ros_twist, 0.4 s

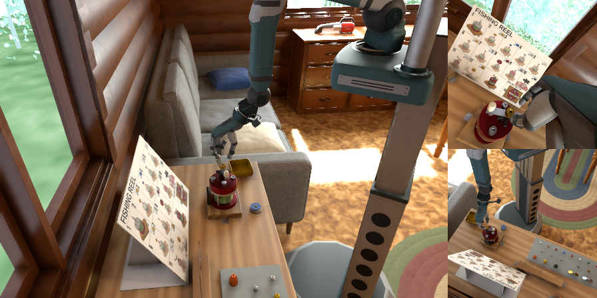R 420 327 211, -7 13 -99, 88 48 0, 15, tips 15 26 124, 15 68 125, 6 44 74. Base. Camera -72 1126 839, 44 -72 -54, -86 -51 -1

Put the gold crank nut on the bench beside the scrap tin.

twist: {linear: {x: 0.003, y: 0.011, z: -0.069}, angular: {x: 0.02, y: 0.03, z: -0.05}}
gripper: {position: 0.015}
thumb: {thumb_x: 0.000, thumb_y: 0.000, thumb_z: 0.000}
index: {index_x: 0.000, index_y: 0.000, index_z: 0.000}
middle: {middle_x: 0.000, middle_y: 0.000, middle_z: 0.000}
cmd_vel: {linear: {x: 0.000, y: 0.000}, angular: {z: 0.000}}
